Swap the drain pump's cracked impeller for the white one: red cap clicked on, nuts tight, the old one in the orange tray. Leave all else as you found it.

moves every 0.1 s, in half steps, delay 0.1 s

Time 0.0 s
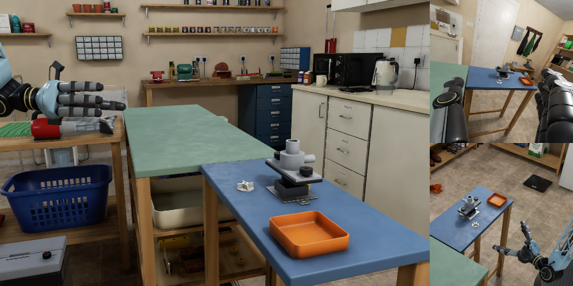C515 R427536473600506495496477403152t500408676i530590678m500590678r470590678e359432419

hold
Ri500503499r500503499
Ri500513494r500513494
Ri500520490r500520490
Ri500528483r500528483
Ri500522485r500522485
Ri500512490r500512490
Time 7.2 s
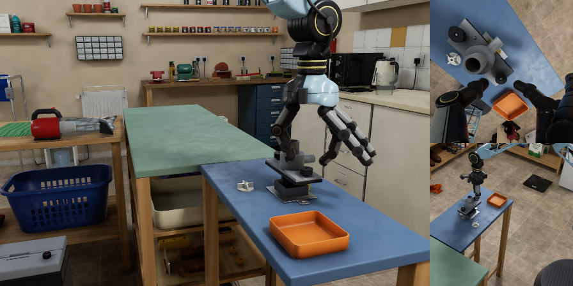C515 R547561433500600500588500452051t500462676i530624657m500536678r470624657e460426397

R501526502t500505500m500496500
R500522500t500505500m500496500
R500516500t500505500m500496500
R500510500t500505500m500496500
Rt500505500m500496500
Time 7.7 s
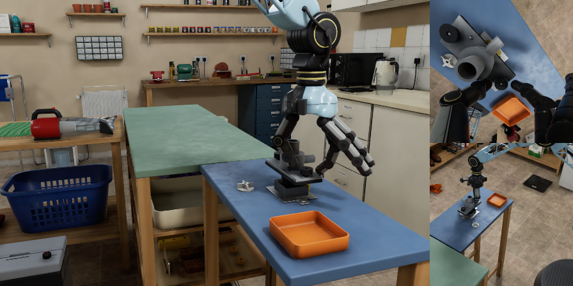C515 R547567434500600500588500452038t500469676i530624657m500530678r470624657e462429398

R499500498500498500500t500505500m500496500
Rt500504500m500496500
R500500500500492500500t500504500m500496500
R500500500500468500500t500499500m500496500
R500500500500444500500t500501500m500499500
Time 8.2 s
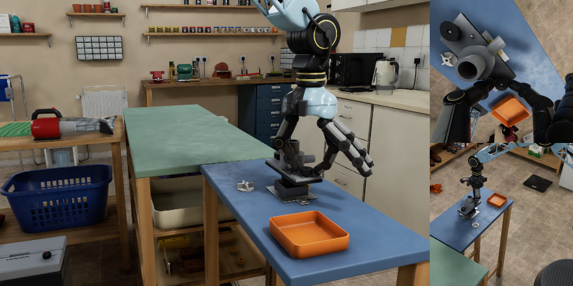C515 R547567434500600500590500457028t500474676i530624657m500525678r470624657e462429398

R502500499500430500500t500511496i500498502m500483494r500497503
R502498499500426500500t500523491i500495504m500467485r500493506
R500498500500424500500t500531486i500493506m500457477r500493506
R500498500500424500500i500492506m500459477r500492506
R500498500500426500500t500530486i500492506r500492506
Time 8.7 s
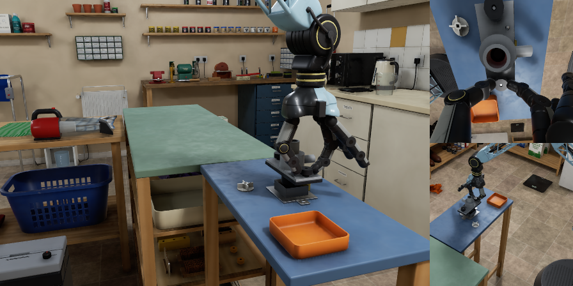C515 R547568434501600500596500529021t500477675i530618662m500521677r470617663e468427390

R500496500500430500500i500492506r500492506
R500496500501456502500i500492505r500492505
Ri500492505r500492505
Ri500492505m500459477r500492505
Ri500493504r500492505
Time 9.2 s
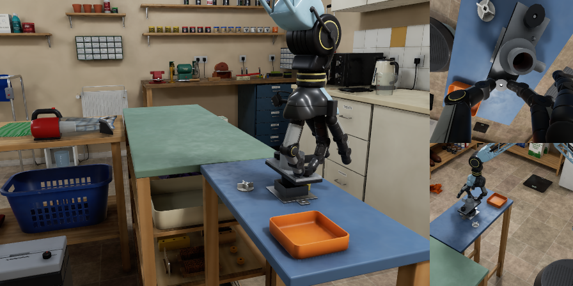C515 R547568434500600500581500559021t500477675i530607669m500521677r470607670e471426386

R500498500500500500500t500523491m500468485r500495503
Rt500508497i500501499m500488496r500501499
Rt500499500i500505497m500500501r500505497
Rm500501500
hold
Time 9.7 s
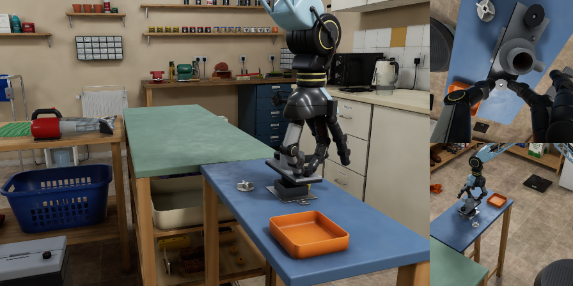C515 R547567434500600500581500559025t500474676i530606670m500522678r470605671e471426386

Rt500500499m500500499
Rt500498499m500502499
Rt500497499m500503499
R498498494502506499500t500497500m500503500
R485496464502538493500i500503498r500504497
R474494442504568489500t500498501i500509494m500502501r500511492e448456504
R481496477504552492500i500509494r500512492
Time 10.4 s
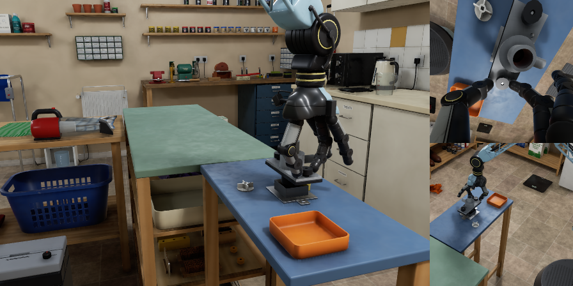C515 R546567431502600501587498549034t500471675i530607669m500529678r470607670e469424385

R491498532502520499500i500508495
R486504555498504501500i500506496r500505496
R475504553i500504497r500502498
R509502548m500493499
R557504537m500491499
